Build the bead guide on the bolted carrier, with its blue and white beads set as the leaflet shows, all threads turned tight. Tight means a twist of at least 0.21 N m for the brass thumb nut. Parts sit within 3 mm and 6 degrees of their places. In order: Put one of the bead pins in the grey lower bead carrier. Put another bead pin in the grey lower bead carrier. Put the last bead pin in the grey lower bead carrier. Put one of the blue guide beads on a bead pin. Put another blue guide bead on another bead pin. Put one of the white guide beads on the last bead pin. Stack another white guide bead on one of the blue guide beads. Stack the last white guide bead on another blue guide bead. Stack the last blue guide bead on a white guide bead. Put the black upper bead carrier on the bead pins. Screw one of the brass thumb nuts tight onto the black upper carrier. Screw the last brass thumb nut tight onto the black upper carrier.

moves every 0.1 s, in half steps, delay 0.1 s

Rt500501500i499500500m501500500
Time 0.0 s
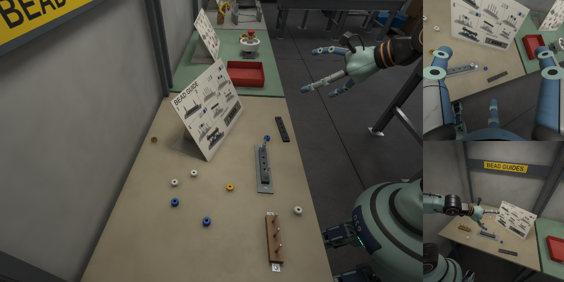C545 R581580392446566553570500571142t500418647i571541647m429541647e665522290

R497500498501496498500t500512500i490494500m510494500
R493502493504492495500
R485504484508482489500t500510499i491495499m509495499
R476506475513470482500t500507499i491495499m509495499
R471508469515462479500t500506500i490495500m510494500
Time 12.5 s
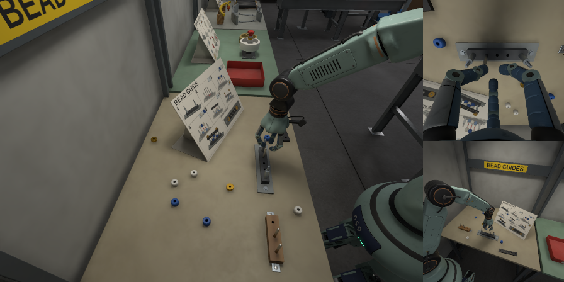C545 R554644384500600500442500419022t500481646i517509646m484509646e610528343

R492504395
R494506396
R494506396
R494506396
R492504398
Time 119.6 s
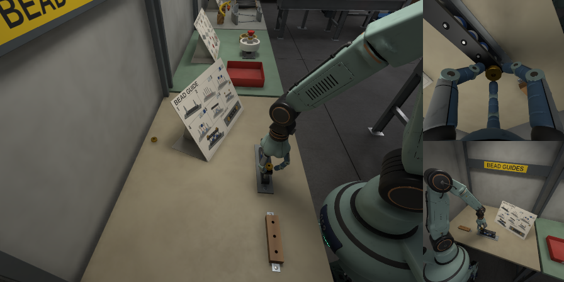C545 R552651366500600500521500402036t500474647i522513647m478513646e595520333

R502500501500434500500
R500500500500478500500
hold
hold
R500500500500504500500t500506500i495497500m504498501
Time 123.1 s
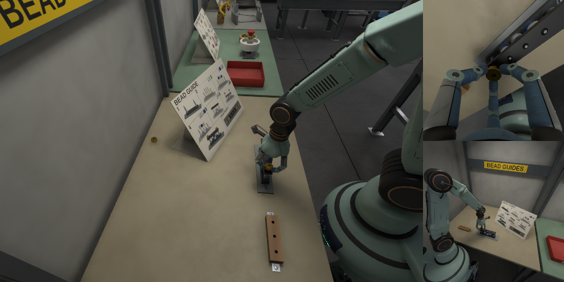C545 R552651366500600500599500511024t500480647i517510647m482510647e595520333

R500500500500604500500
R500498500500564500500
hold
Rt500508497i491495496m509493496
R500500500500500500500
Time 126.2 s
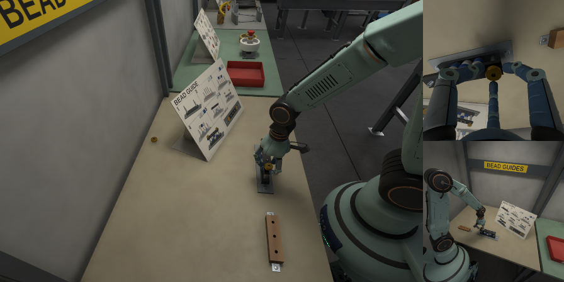C545 R552651366500600500432500427037t500474646i523513646m477513647e595520333

R500500500502388501500
R500500500502388501500
R500500500501388498500
R500500500501390498500
R500500500500396500500
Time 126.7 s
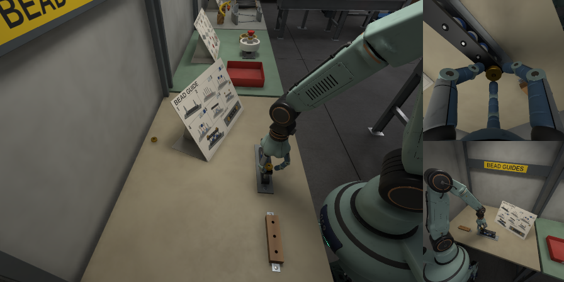C545 R552651366500600500529500404037t500474646i523513646m477513647e595520333

R500500500500434500500
R500500500500476500500
hold
hold
R500500500500504500500t500505500i496498500m505497499
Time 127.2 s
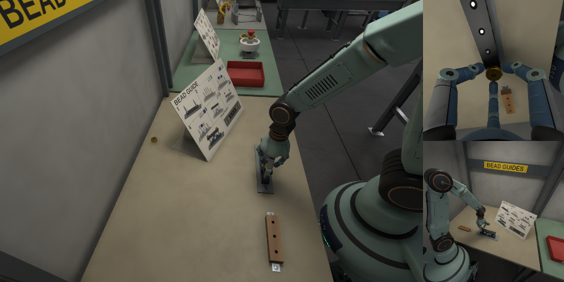C545 R552651366500600500564500423037t500474646i523513646m477513647e595520333

R500500500500508500500
R500500500500512500500t500505500m505497499
R500500500500522500500t500505500i496498500m504498500
R500500500500556500500t500505500i496498500m499500500
R500500500500592500500t500501500i499500500m501499500
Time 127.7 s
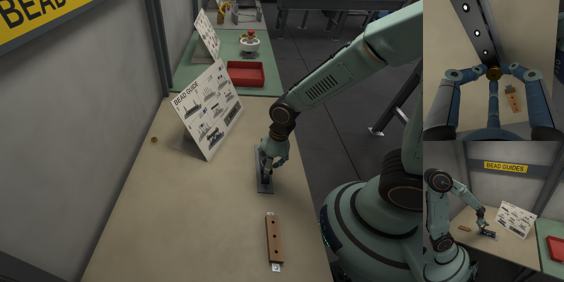C545 R552651366500600500551500414027t500479647i519511647m482511647e595520333

R501500498500608500500t500504498i495498497m506496497
R501500498500610500500t500507496i490495495m511493495
R500500500500610500500t500510495i487494494m513492494
R500500500499610502500m512493494
R500500500499610502500
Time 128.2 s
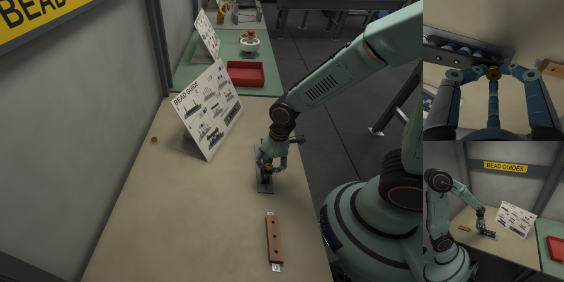C545 R552651366500600500455500411024t500480646i518510646m483510646e595520333

R500500500500610500500
R500500500500610500500
R500500500500612500500
R500500500499610502500
R498500499499610502500
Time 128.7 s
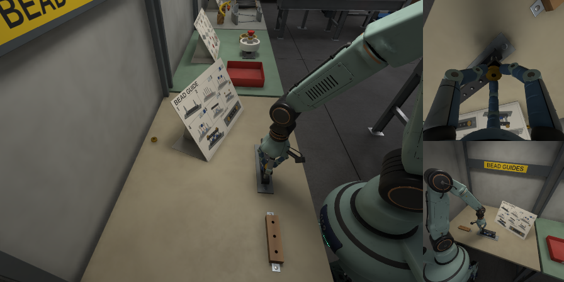C545 R552652366500600500400500493024t500480646i518510646m483510646e595520333

R498498499500610500500
R500500500500610500500
R500500500499610502500
R500498500499610502500
R500500500500612500500
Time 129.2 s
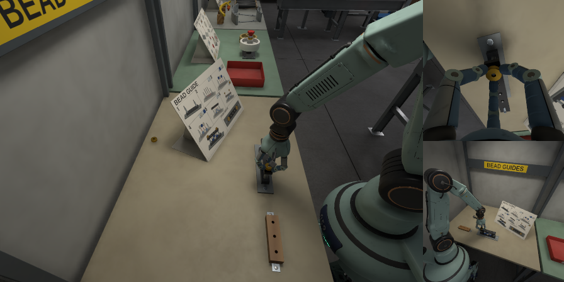C545 R552652366500600500443500582024t500480646i518510646m483510646e595520333

R498500499500612500500
R500500500499610502500
R500500500499610502500
R500498500500610500500
R500498500500608500500
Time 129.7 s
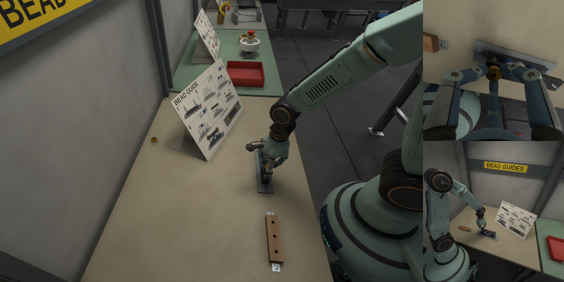C545 R552652366500600500543500590024t500480646i518510646m483510646e595520333

R500500500499608502500
R500500500499612502500
R500498500500610500500
R500498500500612500500
R500500500500610500500m511492494
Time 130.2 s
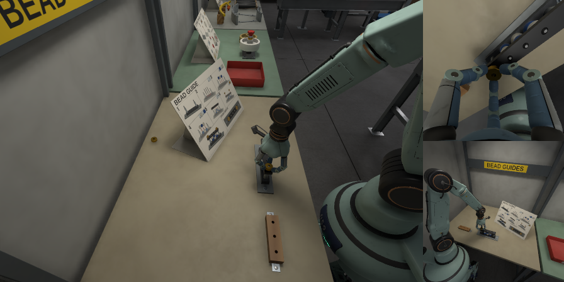C545 R552652366500600500598500520024t500480646i518510646m483510646e595520333

R500498500500602500500
R500498500500562500500
R500500500500524500500
hold
R500498500
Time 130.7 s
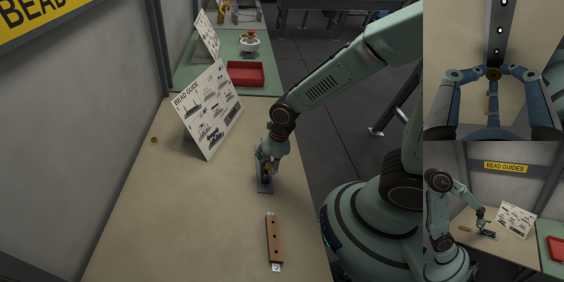C545 R552652366500600500588500452024t500480646i518510646m483510646e595520333

R500498500500498500500t500507497i491496496m508494496
R500498500500494500500t500502499i497499499m503498499
R500498500500482500500t500499500i501500500m499501500
R500500500500446500500t500497500i503501500m498502500
R500500500500410500500t500496500i503501500m497502500
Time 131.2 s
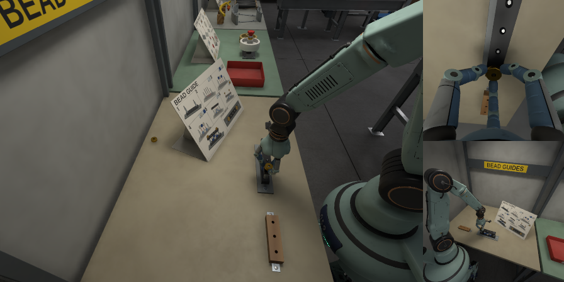C545 R552651366500600500593500463027t500479646i519511646m481510647e595520333

R500500500500392500500
R500500500500388500500
R500500500500388500500t500499500i501501500m499501500
R502500501500390500500t500499500m499501500
R502500501500388500500i501501500
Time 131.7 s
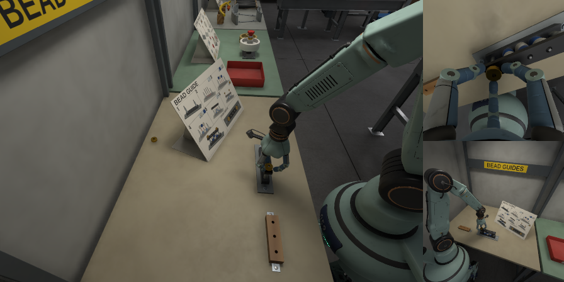C545 R552652366500600500581500558034t500475646i522512646m479512647e595520333

R500500500500388500500
R500500500500390500500
R500500500500390500500
R500500500500390500500
R500500500502388501500
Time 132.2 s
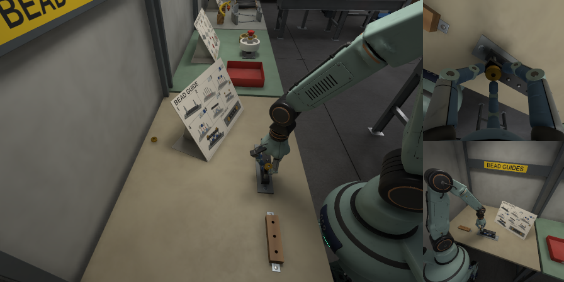C545 R552651366500600500490500600035t500474646i522513646m478513647e595520333

R500500500503388500500
R500500500501388498500
R498500499500388500500
R500500500500390500500
R500500500501388498500
